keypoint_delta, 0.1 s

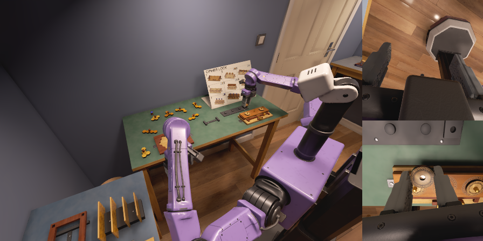R 417 661 975, -1 100 1, 84 0 54, 35. L -39 557 388, 0 100 0, 75 0 66, 94. Base. Camera 748, -4 63 78, 100 7 0

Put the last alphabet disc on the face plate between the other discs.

R536502483529501527476500472 L500500500500500500500500500 B500500500
